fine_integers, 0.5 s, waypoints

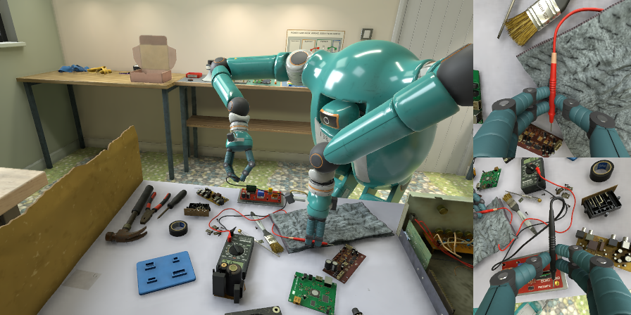R 430 -139 84, 32 47 -82, 59 -78 -22, 4, tips 0 -10 145, 12 11 146, -12 11 147. L 410 154 21, 1 2 -100, -79 -61 -2, 4, tips 0 11 145, 12 -10 146, -12 -10 147. Base. Camera 939 509 525, -55 -72 -41, -80 60 2
43028,-13861,8426,-25746,-7726,-6495,406,0,-995,14503,1151,1140,14615,-1152,1101,14665,40996,15383,2142,-28001,13840,-17,399,0,1096,14513,1152,-1024,14641,-1151,-1001,14678,0,0,0

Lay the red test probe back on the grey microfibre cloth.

43034,-13867,8434,-25749,-7726,-6498,0,0,516,13728,1152,-82,14099,-1151,-64,14208,40996,15406,2141,-27999,13840,-13,2046,0,1966,14601,1152,-1806,14683,-1152,-1673,14634,-5,-13,0
